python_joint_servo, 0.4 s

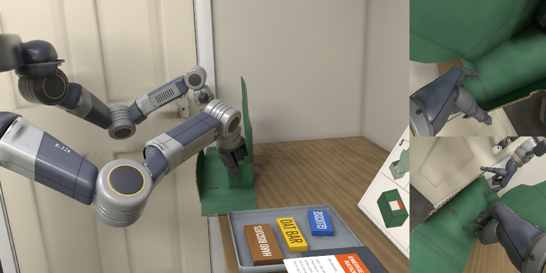R joints 3 64 -58 60 74 -61 -58, 581 111 862, 30 10 -95, -7 99 8, 0, tips 12 40 123, 23 51 124, 5 52 125, -10 43 56, -22 41 51. L joints 48 60 -52 79 44 -97 10, 536 341 868, -33 2 -95, -95 -3 33, 96, tips 14 14 122, 24 -106 124, 6 -106 125, -10 -40 66, -21 -39 60. Torso joints 504. Base. Camera 472 -860 1247, 3 96 -27, 100 -5 -6
right.servo_j([0.053, 1.120, -1.015, 1.040, 1.283, -1.069, -1.007])
right.gripper.move(0.000)
right.move_thumb(0.012, 0.040, 0.123)
right.move_index(0.023, 0.051, 0.124)
right.move_middle(0.005, 0.052, 0.125)
right.move_ring(-0.010, 0.043, 0.056)
right.move_little(-0.022, 0.041, 0.051)
left.servo_j([0.846, 1.042, -0.909, 1.373, 0.765, -1.701, 0.166])
left.gripper.move(0.096)
left.move_thumb(0.014, 0.014, 0.122)
left.move_index(0.024, -0.106, 0.124)
left.move_middle(0.006, -0.106, 0.125)
left.move_ring(-0.010, -0.040, 0.066)
left.move_little(-0.021, -0.039, 0.060)
torso.move(0.504)
base.move(0.000, 0.000, 0.000)

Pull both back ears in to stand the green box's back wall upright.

right.servo_j([0.042, 1.111, -1.018, 1.009, 1.290, -1.068, -1.023])
right.move_thumb(0.020, 0.073, 0.105)
right.move_index(0.020, 0.038, 0.117)
right.move_middle(0.005, 0.034, 0.115)
right.move_little(-0.021, 0.041, 0.051)
left.servo_j([0.728, 1.122, -0.974, 1.208, 0.730, -1.760, 0.141])
left.move_thumb(0.016, 0.009, 0.123)
left.move_middle(0.006, -0.107, 0.125)
torso.move(0.503)
